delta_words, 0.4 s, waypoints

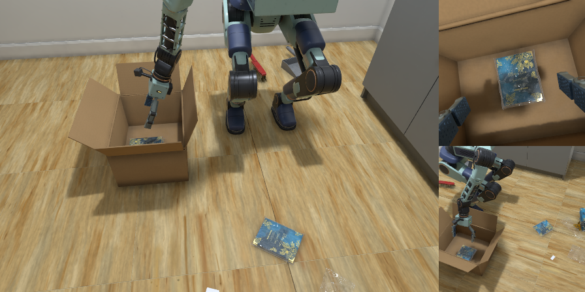R -286 749 926, -41 91 -7, -17 0 99, 132. Camera 951, 0 70 71, 100 0 0

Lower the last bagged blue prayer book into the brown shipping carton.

R right 33 up 114 near 38 tipnear 2 ccw 13 tipleft 7
